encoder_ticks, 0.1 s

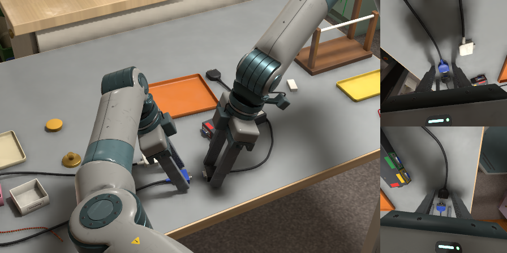R joints -47 119 19 136 65 -40 43, 462 -335 18, 26 17 -95, -55 83 -1, 54. L joints 78 -19 -84 51 98 -85 -78, 523 -294 19, -32 -21 -92, 55 -84 0, 54. Torso joints 626. Camera 183 463 860, 29 -70 -65, -92 -39 0
1511,3401,2269,3599,2791,1587,2534,54,2941,1829,1089,2631,3158,1077,1164,54,626

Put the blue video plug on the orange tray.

1515,3401,2268,3600,2794,1586,2533,54,2944,1829,1092,2632,3159,1074,1166,54,626
